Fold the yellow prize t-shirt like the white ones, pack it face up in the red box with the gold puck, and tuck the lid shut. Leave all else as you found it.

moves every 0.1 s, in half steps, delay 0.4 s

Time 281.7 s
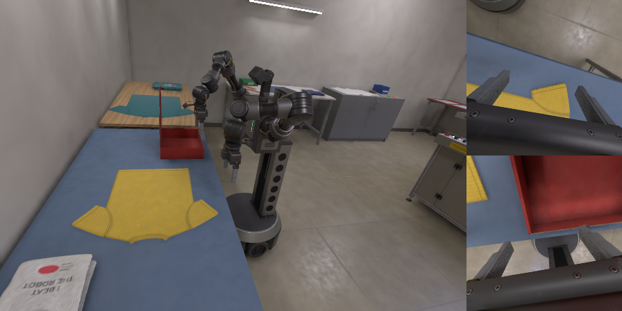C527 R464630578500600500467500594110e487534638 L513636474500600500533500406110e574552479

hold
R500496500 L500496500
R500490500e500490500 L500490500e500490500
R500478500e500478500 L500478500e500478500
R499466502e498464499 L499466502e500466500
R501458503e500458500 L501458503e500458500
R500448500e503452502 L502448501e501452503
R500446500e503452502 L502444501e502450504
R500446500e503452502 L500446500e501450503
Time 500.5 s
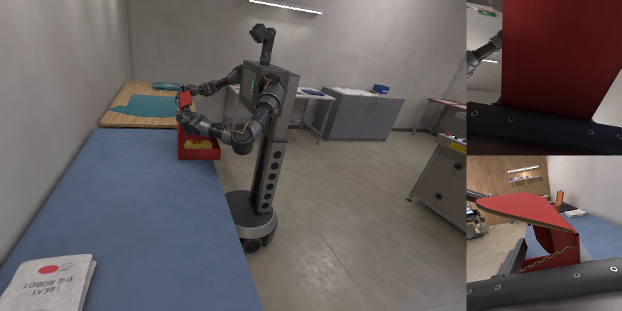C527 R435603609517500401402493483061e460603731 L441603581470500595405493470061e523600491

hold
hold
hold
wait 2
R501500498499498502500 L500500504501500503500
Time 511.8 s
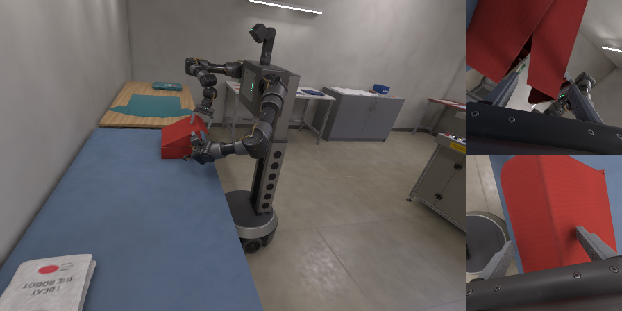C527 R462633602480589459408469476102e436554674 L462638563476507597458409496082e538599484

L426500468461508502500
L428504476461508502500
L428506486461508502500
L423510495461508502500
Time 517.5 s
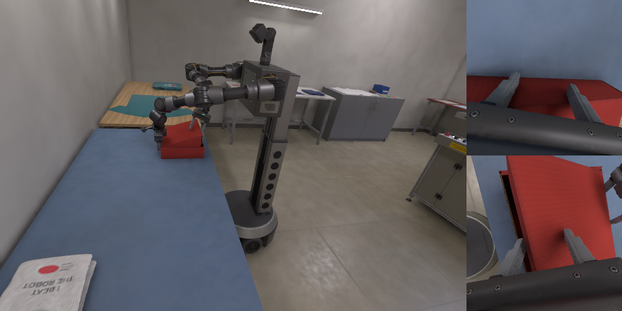C527 R456642601474587458411461476064e436564676 L404663581491594533476466591079e470573554

R498506499499500502500
R497512501498500503503
R497516501
R497518501501500503500
R497518501501502503500
R497518501501502503512
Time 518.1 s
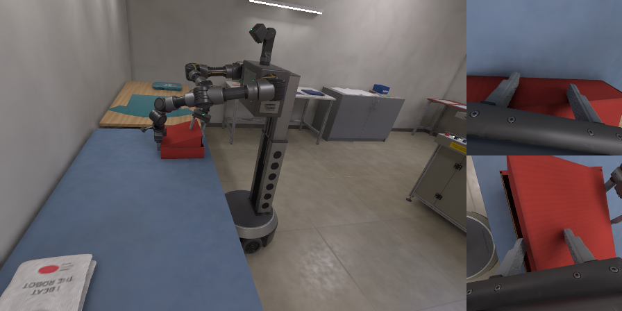C527 R456642601473586458411461476065e436564676 L404663581491594533476466591079e470573555

R497518501499500502500
R500516500499500502518
R503512502
R509508501500500500509
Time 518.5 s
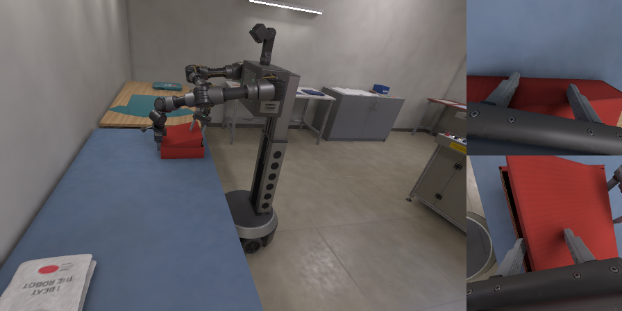C527 R456645601471586457412459477065e437567676 L403663581491594533476466591079e470573555

R512506503
R513506501
R512506503501500498500
R512508503
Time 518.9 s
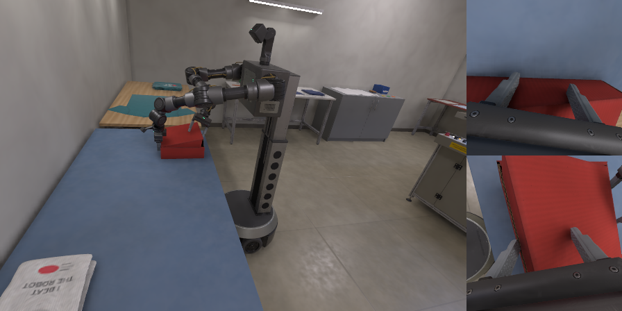C527 R456648601470585457412458477091e437570676 L403663581491594533476466591079e470573555

hold
hold
R502504501499500497500
R503506502
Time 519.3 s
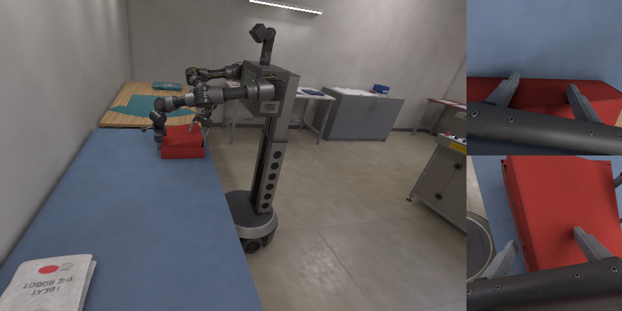C527 R459649602471585457412458477094e438571675 L404663581491594533476466591079e470573555

R503510502500500496500
R504512500503500495500
R504514500502500492500
R504516500502500492503
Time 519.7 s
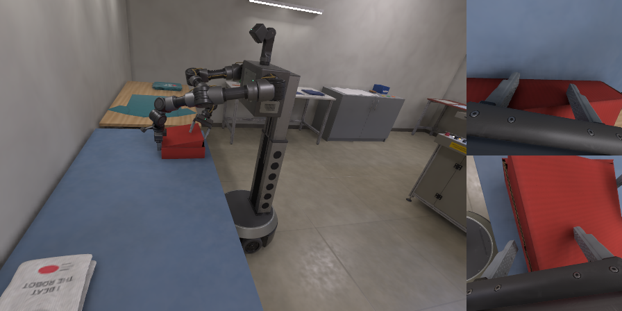C527 R459650602471586457412459477094e438571675 L404663581491594533476466591079e470573555

R503518502501500491500
R503518502502500492500
R502516501502500492500
R502514501
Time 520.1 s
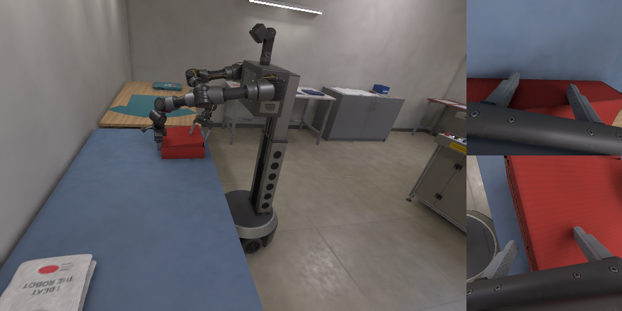C527 R460652602474587458410462476094e438573676 L404663581491594533476466591079e470573555

R502512501500502496503
R500508500500500496500
R500506500
R500502500501500498500
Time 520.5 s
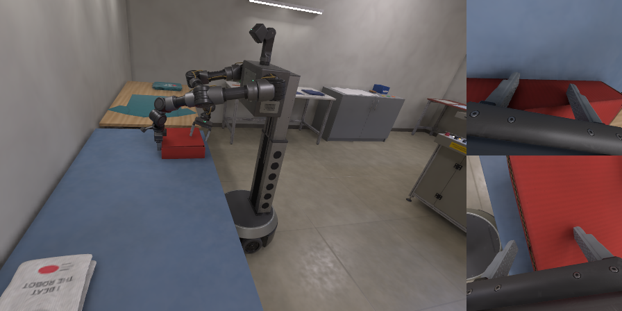C527 R461655602479589459409467476095e438576678 L404663581491594533476466591079e470573555

hold
hold
R500504500
R500506500
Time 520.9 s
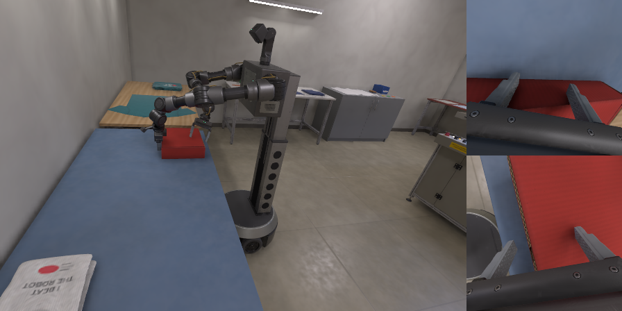C527 R461656602480589459408468476097e438577679 L404663581491594533476466591079e470573555

hold
R500506500
R500508500
R500508500
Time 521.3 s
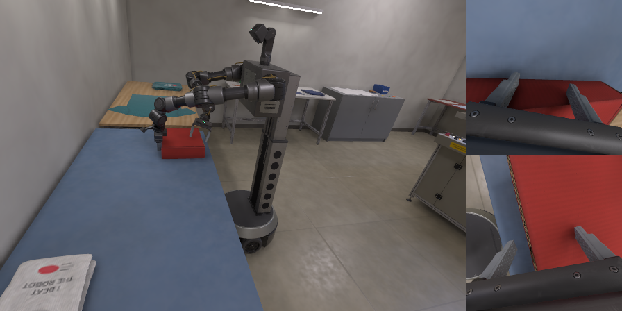C527 R461656602480589459408468476097e438577679 L404663581491594533476466591079e470573555

hold
hold
hold
hold
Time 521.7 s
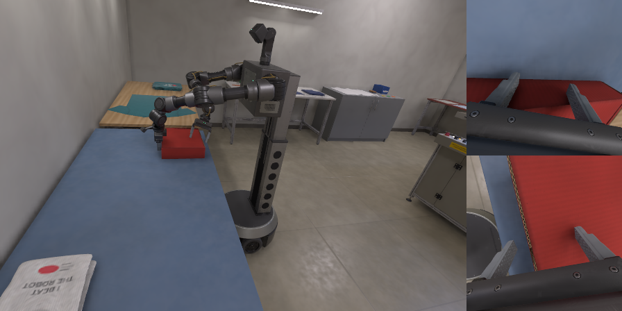C527 R461657602480589459408468476097e439578679 L404663581491594533476466591079e470573555

hold
R500498500 L497496498
R502492501 L491490495
R502476504 L491478492
R502464504e490460494 L495466490500500500507
R502460504e491456492 L498458487
R502464504500500500504e494464494 L504456486500500500514
R500464507 L506450483
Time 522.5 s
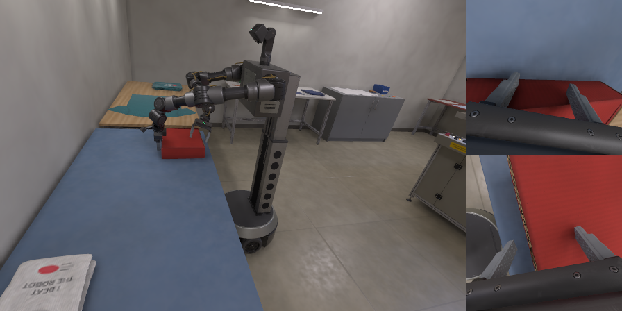C527 R461657602480589459408468476097e439578679 L403662580491594533476466591079e470573555

R498462511500500500506 L508446479500500500504
R498464511 L508444479
R499468509 L512450481
R500474507 L508460486
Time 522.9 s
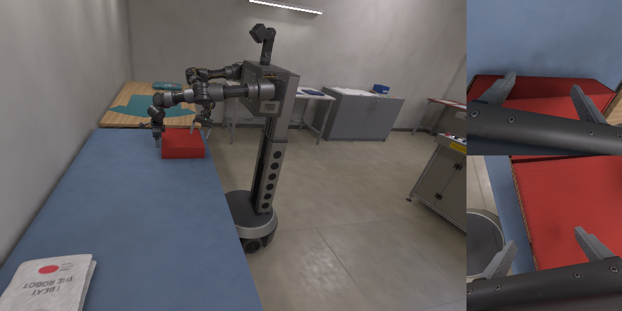C527 R461650603480589459408469476097e437571678 L402655578491594533476466591093e469567551

R500480504 L507472488
R499490502 L503484495
L501494498500500500503
hold
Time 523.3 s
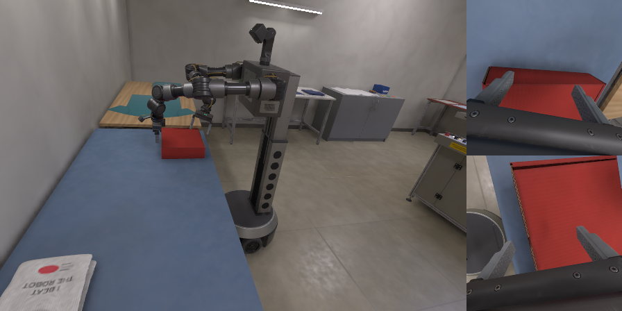C527 R461643605480589459408469476103e436564679 L404644574491594533476466591097e470559542

L500500500
hold
hold
hold
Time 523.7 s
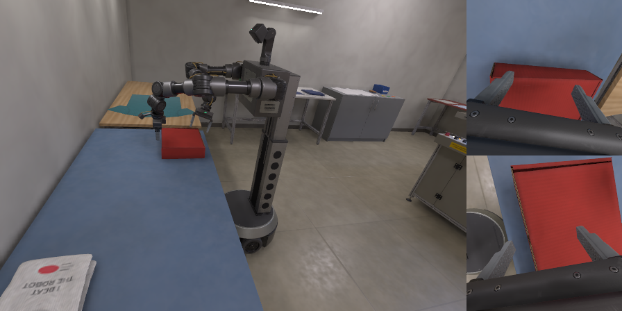C527 R461640606480589459408469476103e436562679 L405640573491594533476466591098e471556539

R497496512 L511494493
R494490525500500500503 L525488482
R491482541 L542480470
R489478552 L555476461500500500503
R484472568 L571468450
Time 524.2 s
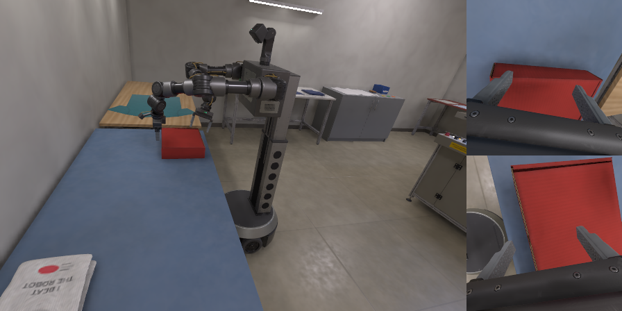C527 R461640606480589459408469476103e436562679 L405640573491594533476466591100e471556539

R479468579 L581462444501500498505
R477464587 L589460440
R480464586 L589460440
R479464588e523468615 L593460437
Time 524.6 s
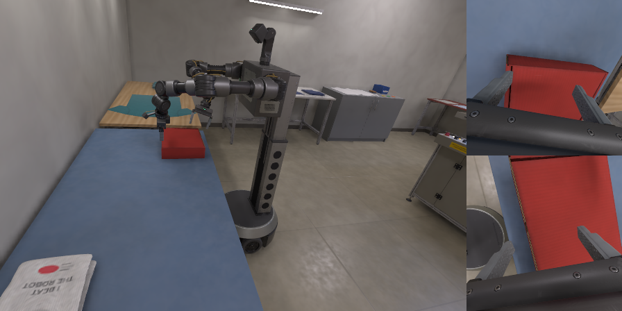C527 R459637614480589459408469476106e435560687 L413636566491594533476466591102e475553526

R480466586500500500503e530470615 L590460438501500498503
R480464586 L590460438
R479466583 L587462439
R482470576 L579466445
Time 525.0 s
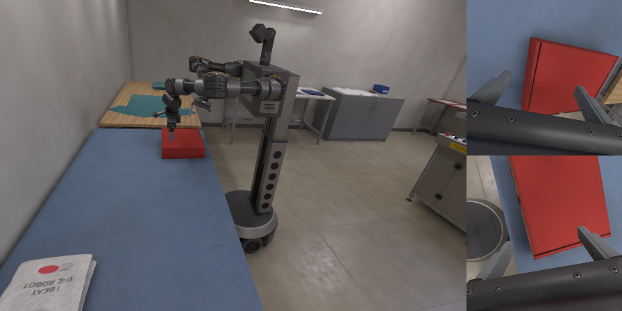C527 R455631629480589459408469476106e437555708 L428630556491594533476466591105e488548505

R483474565 L566470454
R487480548 L550478465
R489486533 L535486474
R494494517 L518494485
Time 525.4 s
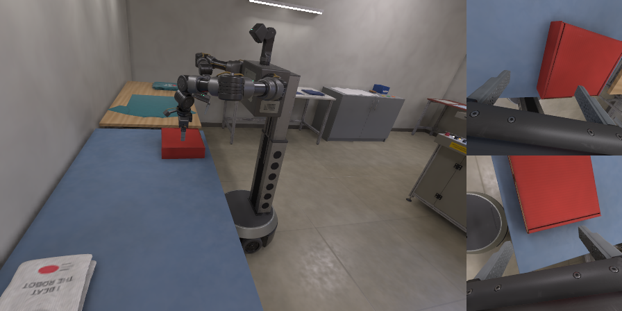C527 R450623648480589459408468476109e444550731 L448621543491594533476466591108e504544490

L508498495
hold
R500500500
hold
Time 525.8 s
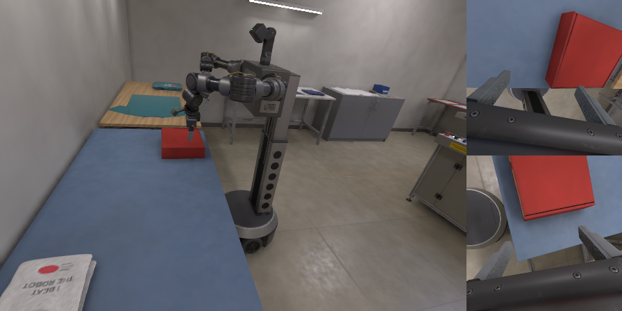C527 R448619657480589459408468476109e452548744 L457617536491594533476466591108e515542482

hold
hold
hold
hold
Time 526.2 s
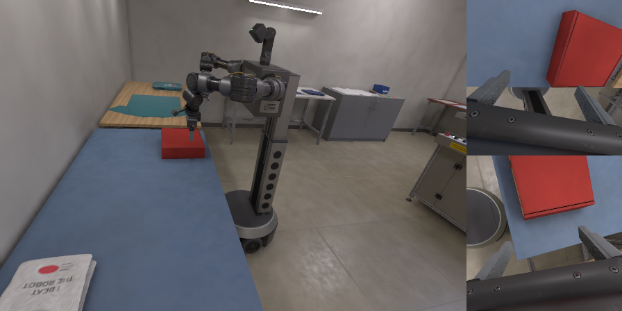C527 R448619657480589459408469476109e453548745 L457617536491594533476466591108e516542482

hold
hold
hold
hold
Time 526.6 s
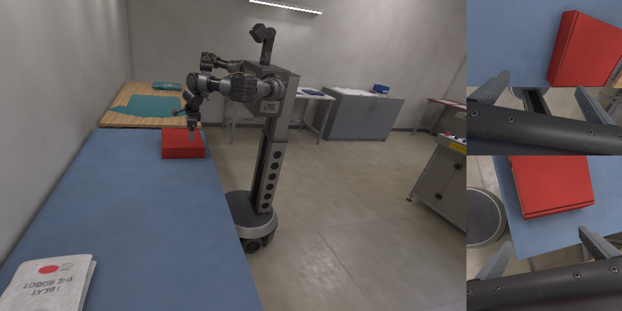C527 R448619657480589459408469476109e453548745 L457617536491594533476466591108e516542482

hold
hold
hold
hold
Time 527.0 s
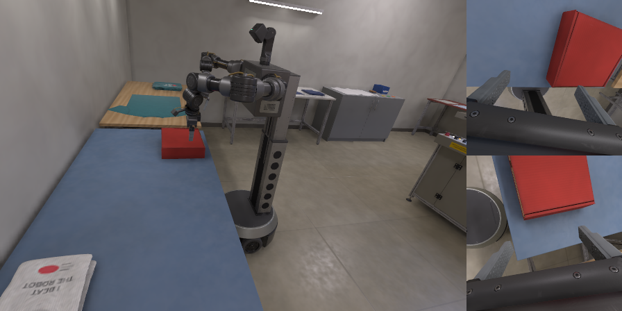C527 R448619657480589459408469476109e453548745 L457617536491594533476466591108e516542482

done
